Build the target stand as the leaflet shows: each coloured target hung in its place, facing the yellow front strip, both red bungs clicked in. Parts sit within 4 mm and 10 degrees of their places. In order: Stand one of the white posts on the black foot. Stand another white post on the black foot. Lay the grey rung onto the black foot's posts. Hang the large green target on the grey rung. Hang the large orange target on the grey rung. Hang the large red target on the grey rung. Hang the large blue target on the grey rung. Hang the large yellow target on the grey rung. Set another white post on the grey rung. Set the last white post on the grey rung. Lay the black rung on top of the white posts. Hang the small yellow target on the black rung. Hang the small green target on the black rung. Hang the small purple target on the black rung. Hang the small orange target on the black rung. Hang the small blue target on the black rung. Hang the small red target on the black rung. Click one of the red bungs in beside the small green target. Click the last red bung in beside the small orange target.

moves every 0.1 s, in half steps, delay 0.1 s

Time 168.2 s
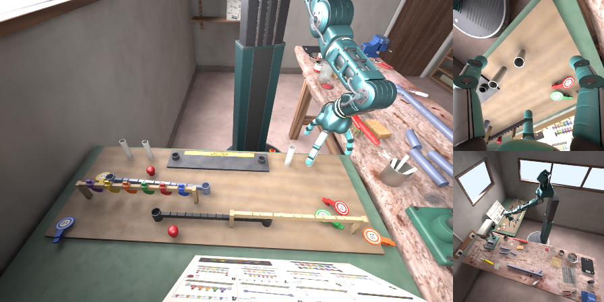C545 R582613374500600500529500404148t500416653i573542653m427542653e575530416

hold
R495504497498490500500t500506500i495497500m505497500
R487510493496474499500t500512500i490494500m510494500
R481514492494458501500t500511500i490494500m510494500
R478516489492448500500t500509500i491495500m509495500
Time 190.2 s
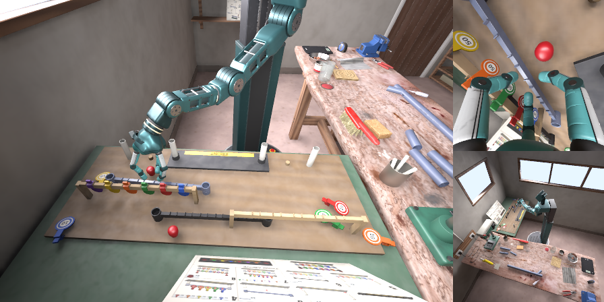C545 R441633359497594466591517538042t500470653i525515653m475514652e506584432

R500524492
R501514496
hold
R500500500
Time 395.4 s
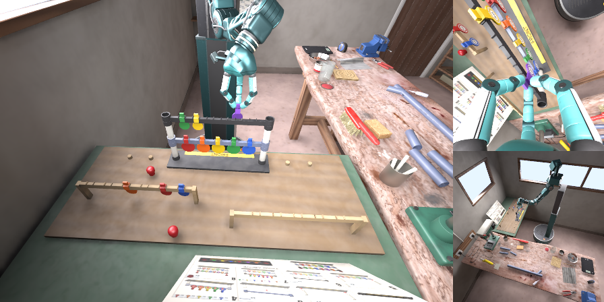C545 R512581390499599487590506543013t500484652i511506650m487508652e503544463

R502500500498500500500m502496499
Rm502496499
Rt500504499i499500500m503495498
Rm503495498
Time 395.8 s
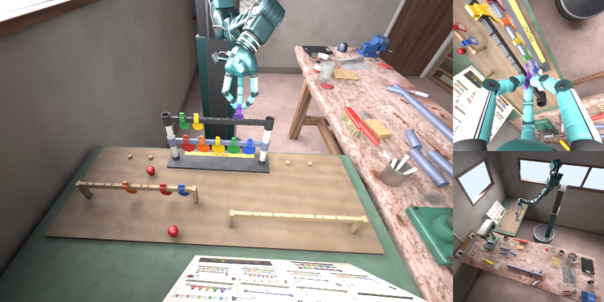C545 R513582390499599486590507543013t500484652i511506650m486508653e503545463

R498502498m503495498
R498508491500498498500m503495498
R499514485501496496500m503495498
R498516481m503495498
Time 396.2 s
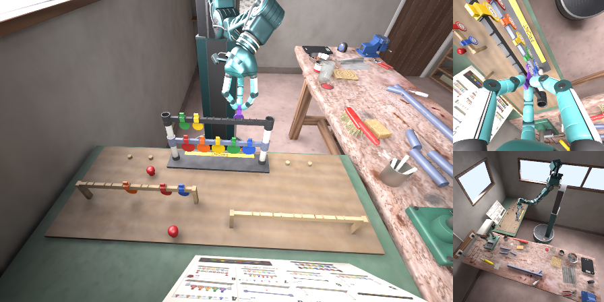C545 R513582389500599486590506543012t500485652i510506650m486508653e503544463

R498514483500498498500m503495498
R498518491m503495498
R498520498m503495498
R500520502m503495498
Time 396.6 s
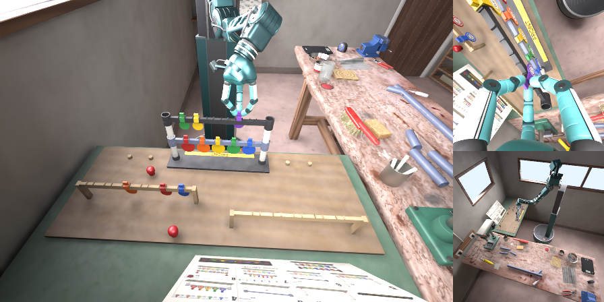C545 R513586386502599487589504545012t500485652i510506650m486508653e502543461

R500514502m503495498
R500508502m503495498
Rm503495498
Rt500504498i499499500m504495498
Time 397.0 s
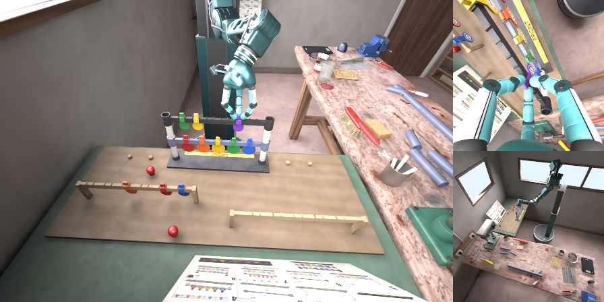C545 R513589386502599487589504545012t500485652i510506650m486508652e502544462

Rt500505497i498499499m506494497
Rt500503498i499499499m504496498
Rt500501500i501500500m501499500
R500504500t500499501i502501501m499500500
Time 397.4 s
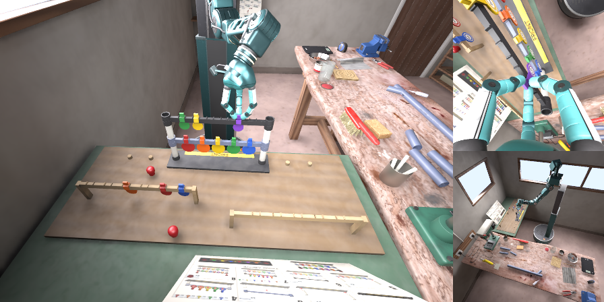C545 R513589386502599487589504545011t500485652i509505650m487508652e502544462

Rt500499500i503502501m498501500
R500498500t500498499i503502500m497502500
R500486500t500498499i503502500
R500470500t500494500i506504501m494503500
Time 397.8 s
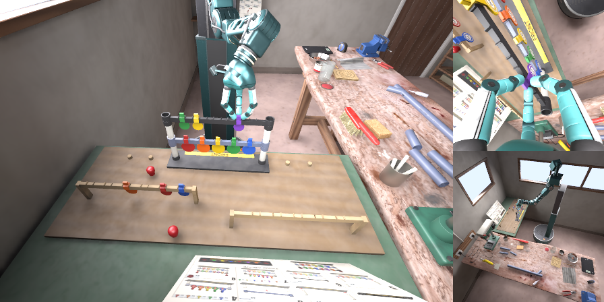C545 R513589387502599487589504545015t500483652i511507650m485509652e502544462

R500460500i507504501
R500460500i506503501
R500476502i504502501
Ri502501501
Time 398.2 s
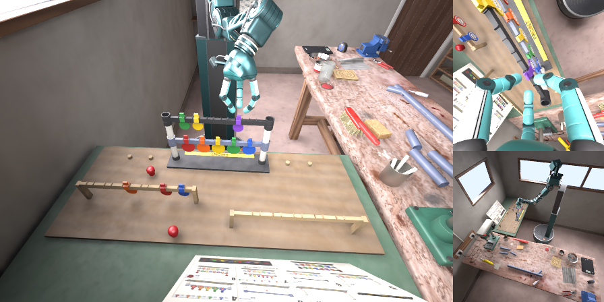C545 R513582386502599487589504545028t500477652i518510651m480512652e502543461

hold
hold
B502500500
B510500500
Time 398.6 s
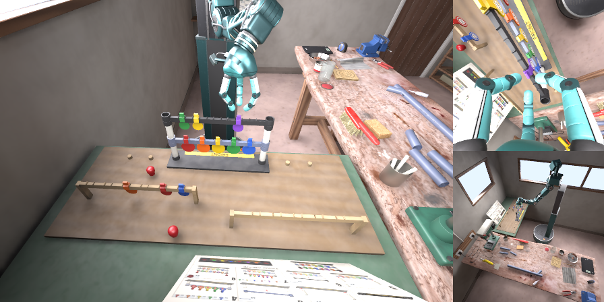C545 R513581387502599487589504545030t500477652i520511652m479512652e502543461

B524500500
B538500500
B549500500
B556500500
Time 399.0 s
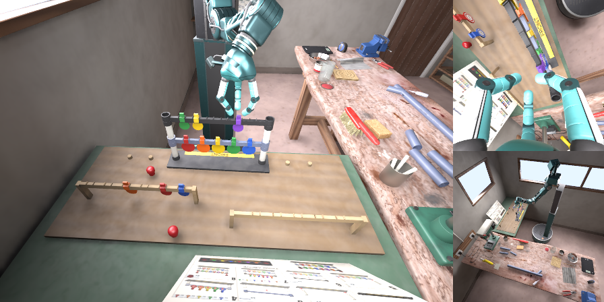C545 R510580376502599486589505545030t500477652i520511652m479512652e500543451

R498504491 B559500501
B557500501
B552500501
B542500500
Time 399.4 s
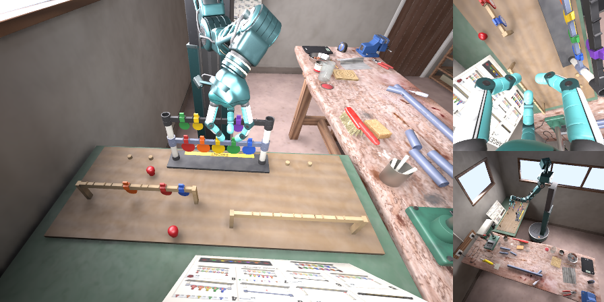C545 R504581350502599487589504545030t500477652i520511652m479512652e495543427

B529500500
B515500500
hold
hold
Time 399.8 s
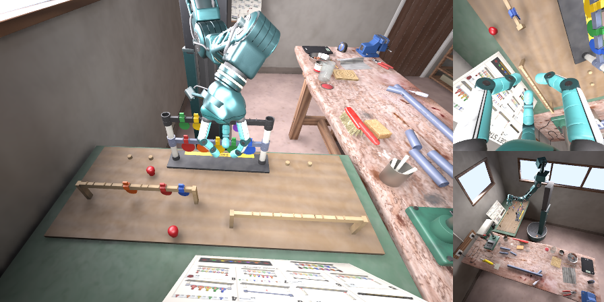C545 R502581339502599488589504545030t500477652i520511652m479512652e492542414

hold
hold
hold
hold
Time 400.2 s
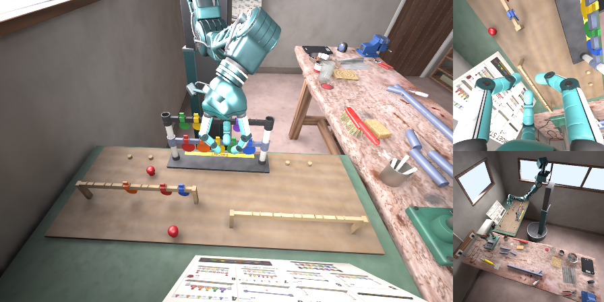C545 R502580341502599487589504545030t500477652i520511652m479512652e492543414

hold
hold
R489506504497516493500
R476516499495532485500
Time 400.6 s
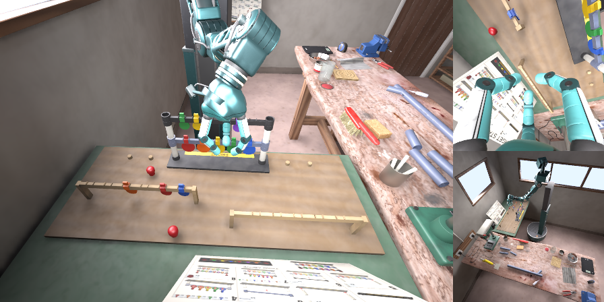C545 R502581340502599487590504544030t500477652i520511652m479512652e492543414

R466524496493542478500
R460528495491548475500
R458528496491552475500
R459528499491554475500
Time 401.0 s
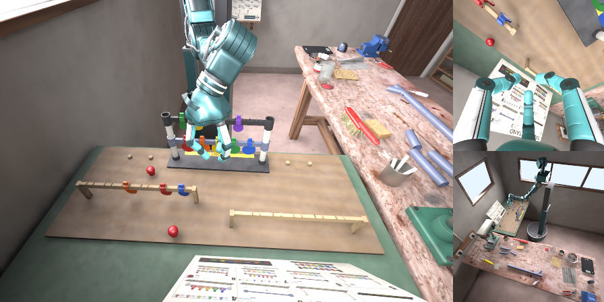C545 R495586339513597478599490512030t500477652i520511652m479512652e487545415

R461530501491554475500
R461528499491552475500
R461528499493554476500
R462528497493554478500
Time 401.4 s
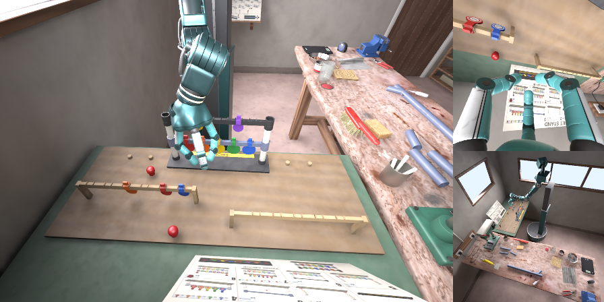C545 R486592339519592465592471474030t500477652i520511652m479512652e480548417

R461528499493554478500
R461524501493554478500
R462522504493554478500
R462520504495554478500
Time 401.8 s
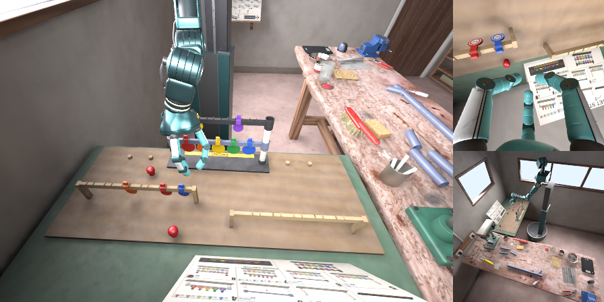C545 R478598338517586453568455443030t500477652i520511652m479512652e475550420

R463518502497554477500
R463518502497554477500
R464516504499554479500
R464514504501554480500
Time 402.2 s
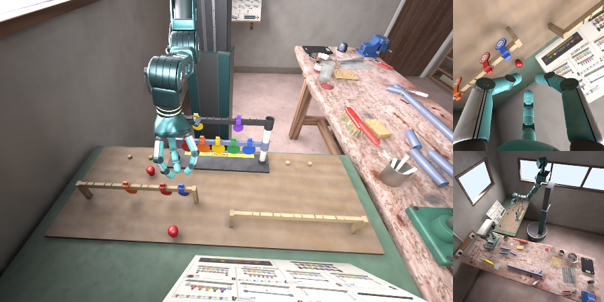C545 R470602339510583445531444423030t500477652i520511652m479512652e470552422

R464512504501554478500
R464510504501554478500
R464510506503556478500
R466510506505556479500
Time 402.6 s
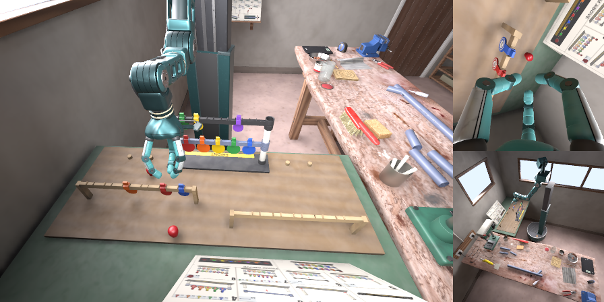C545 R462604339500582443489444418030t500477652i520511652m479512652e466552423

R466510506505554479500
R464508506505554479500
R464506506505554477500
R466506506505554477500
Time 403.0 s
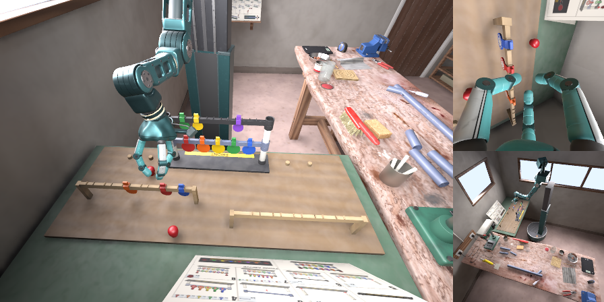C545 R454607341491585448447452430030t500477652i520511652m479512652e462552423

R464506506507554479500
R464504506507554479500
R464504506507554477500
R464504506507554477500
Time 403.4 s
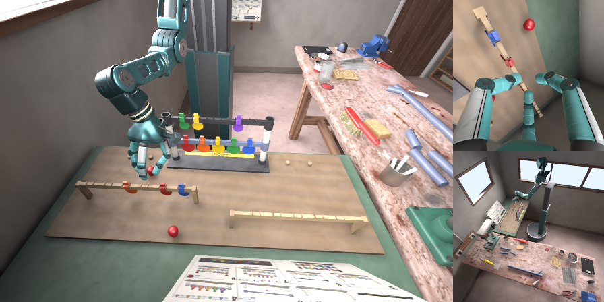C545 R446608343486590458417467456030t500477652i520511652m479512652e458551423

R464502506507554477500
R464502506507554477500
R463502508507552477500
R465502508507552477500
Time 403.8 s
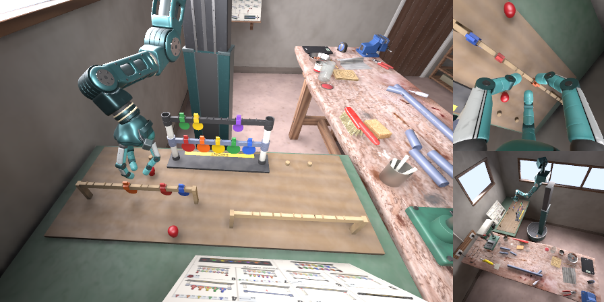C545 R438608344487594469401484493030t500477652i520511652m479512652e453550422

R466500506507554477500
R466500506507552477500
R468500507507548479500
R472502506506542483500
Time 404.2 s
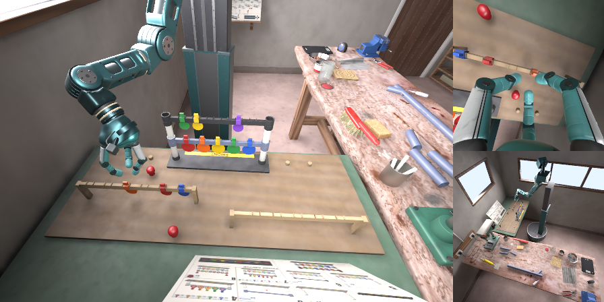C545 R431609346494597479405501531030t500477652i520511652m479512652e448549422

R478502505503530488500
R485500505502520492500
R493500503501514494500
R496500501501508496500
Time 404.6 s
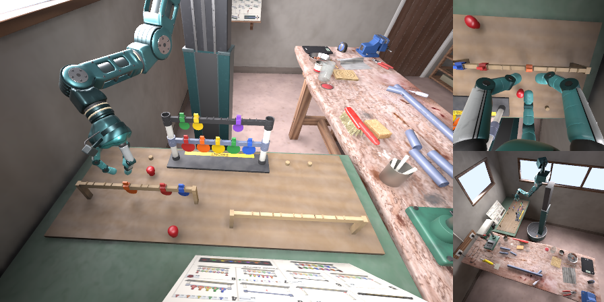C545 R427609347498598482414508551030t500477652i520511652m479512652e446548423

R498502502500504498500
hold
hold
hold
R500522500502502498500
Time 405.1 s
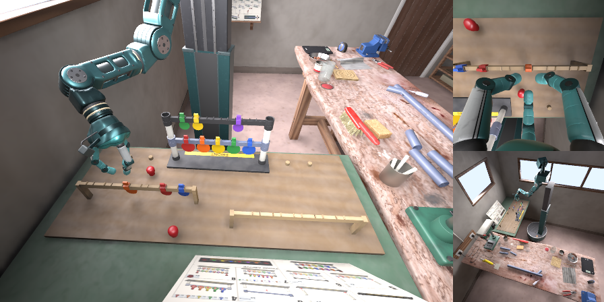C545 R426609347499598482416509553030t500477652i520511652m479512652e445548424

R500544498
R501548496
R499540496
R499530496
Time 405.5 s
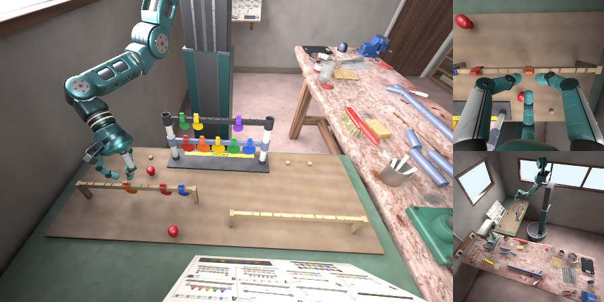C545 R426616347500599484417509554030t500477652i520511652m479512652e444547422

R498520498
R500510498
hold
hold
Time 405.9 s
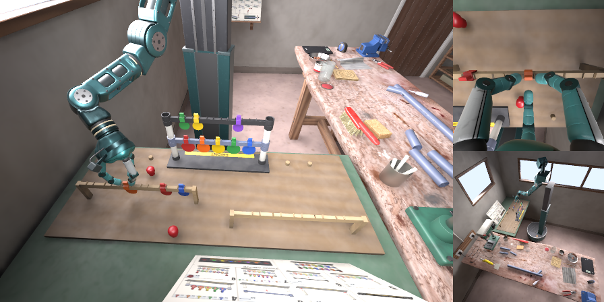C545 R426621347500599484416509554030t500477652i520511652m479512652e443545420

hold
Rt500505500i496498500m504498500
Rt500510500i492495500m509495500
Rt500503499i496498499m504498499
Rt500501500i499500500m501500500
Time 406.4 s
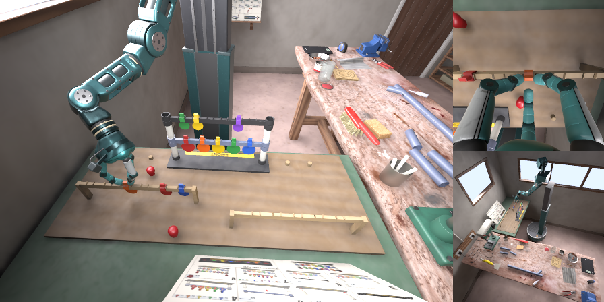C545 R426621346500599483416509554019t500483652i516509652m484509652e443545420

Rt500503500m503498500
Rt500503499i497498499m503498499
Rt500505498i493496497m507496497
Rt500507496i488493494m510494494
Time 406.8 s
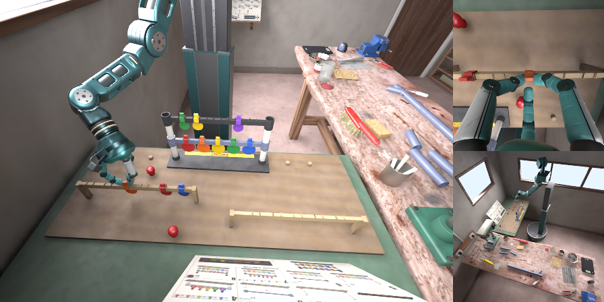C545 R426621346500599483416509554016t500485652i515509652m487507652e443545420

R500500498506500499500i490494495m508495496
R499498496517500498500t500507497
R499488494519500498500
R501472496
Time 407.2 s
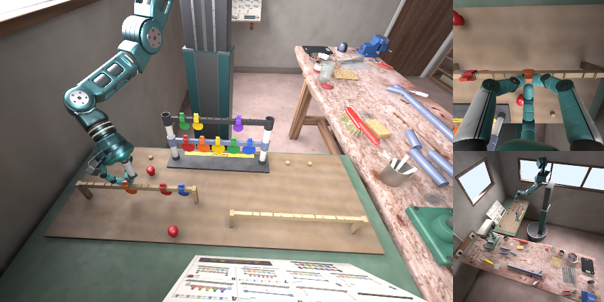C545 R426621346501600491417506555007t500485651i513508651m496503647e442541416

R503456505504500499500
R509444516507502497500
R518428531513506497500
R528418549517508496500
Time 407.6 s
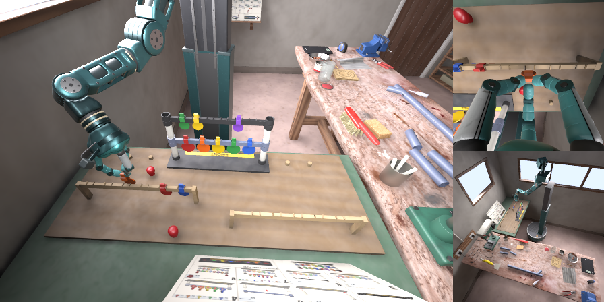C545 R427611348502600497417503556007t500485651i513508651m496502647e443542416

R542412559518510494500
R556410562513512495500
R570414559503512495500
R586420555495508493500
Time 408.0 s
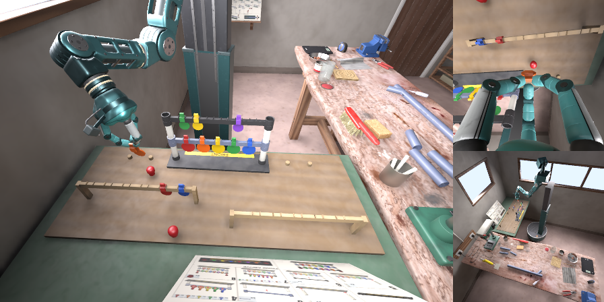C545 R437591361505600506422500563007t500485651i513508651m496502647e449550424

R596428549489502493500
R602436546487498493500
R606444547487498493500
R610452550489496493500
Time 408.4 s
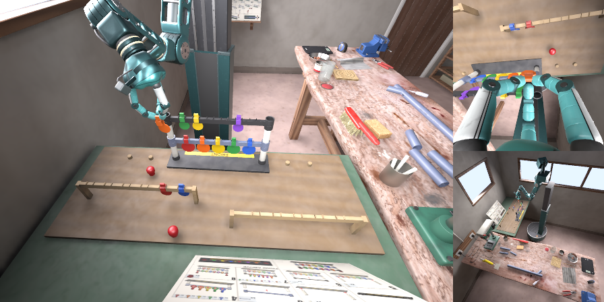C545 R458576371509600497423509564007t500485651i513508651m496502647e458557435

R611464552493494496500
R615474555496494499500
R619488554500494502500
R618502550503494505500
